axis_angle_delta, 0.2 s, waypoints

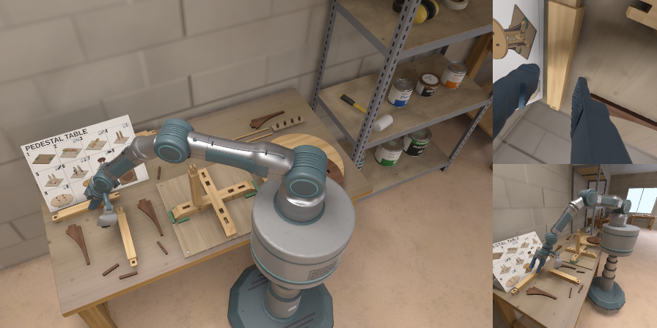R 500 652 815, 25 39 -89, -97 6 -25, 45. Base. Camera -563 516 2247, 55 -28 -79, -43 -90 2

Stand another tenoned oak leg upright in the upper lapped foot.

position: 1.8 1.8 -0.6; rotation: -0.68 -0.01 0.73 5.5
base: 0.0 0.0 0.0
